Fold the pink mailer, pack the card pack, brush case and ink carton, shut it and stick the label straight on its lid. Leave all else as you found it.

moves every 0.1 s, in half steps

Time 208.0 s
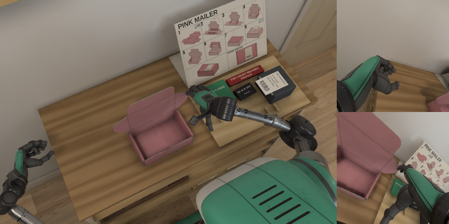C564 R534760380500600499455501589096t515464606i521630607m504630609r487630605l469624585e616755358 L402758343564550559568500426028t515475624i521432625m504431625r488431622l473429609e450765251

B488442500
B489445499
B490450499
B492456499
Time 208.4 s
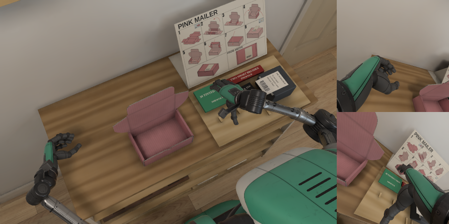C564 R556760387500600499456501590096t515464606i521630607m504630609r487630605l469624585e639755364 L424758349564550559568500426028t515475624i521432625m504431625r488431622l473429609e472765258

B493464500
B495474500
B497485500
hold
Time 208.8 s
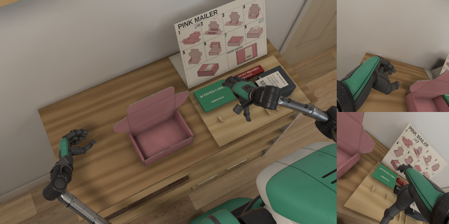C564 R566760390500600499455501590096t515464606i521630607m504630609r487630605l469624585e650755368 L434758352564550559568500426028t515475624i521432625m504431625r488431622l473429609e483765261

hold
hold
hold
hold
